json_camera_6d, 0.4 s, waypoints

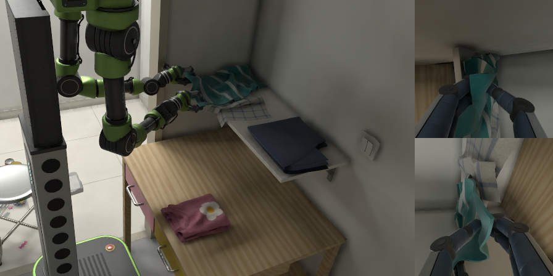R -29 -157 1963, 65 1 76, -25 95 20, 1, tips 0 -13 147, 12 6 148, -12 6 148. L -69 -288 2058, 67 -5 74, 50 -71 -50, 0, tips 0 8 146, 12 -5 148, -12 -4 147. Base. Camera 2104, 10 -81 -58
{"right": {"position": [-0.029, -0.157, 1.963], "rotation": [0.723, 0.316, -0.614, -0.247, 0.949, 0.197], "gripper": 0.001, "thumb": [0.000, -0.013, 0.147], "index": [0.012, 0.006, 0.148], "middle": [-0.012, 0.006, 0.148]}, "left": {"position": [-0.069, -0.288, 2.058], "rotation": [-0.557, -0.700, 0.447, 0.498, -0.712, -0.496], "gripper": 0.000, "thumb": [0.000, 0.008, 0.146], "index": [0.012, -0.005, 0.148], "middle": [-0.012, -0.004, 0.147]}, "base": [0.000, 0.000, 0.000]}

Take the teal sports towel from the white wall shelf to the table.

{"right": {"position": [-0.024, -0.165, 1.958], "rotation": [0.729, 0.312, -0.609, -0.244, 0.950, 0.195], "gripper": 0.000, "thumb": [0.000, 0.016, 0.131], "index": [0.012, -0.018, 0.136], "middle": [-0.012, -0.014, 0.136]}, "left": {"position": [-0.068, -0.292, 2.055], "rotation": [-0.558, -0.698, 0.448, 0.496, -0.714, -0.494], "gripper": 0.000, "thumb": [0.000, -0.019, 0.130], "index": [0.012, 0.017, 0.135], "middle": [-0.012, 0.016, 0.136]}, "base": [0.000, 0.000, 0.000]}
